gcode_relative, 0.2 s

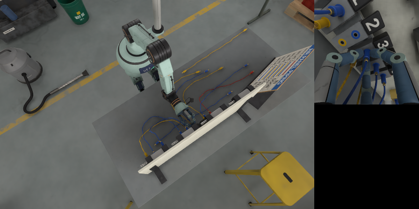R 654 -14 959, 99 2 -10, 7 -87 49, 16, tips 0 -16 146, 14 8 146, -14 8 146. Base. Camera 844 -285 2083, -35 13 -93, 54 84 -8

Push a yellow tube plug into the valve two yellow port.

G91 G1 X-18.7 Y0.3 Z7.5 A0.0 B0.0 C0.0 S28.7
M100 (thumb) 0.0 -1.0 0.0
M100 (index) 1.0 0.6 0.2
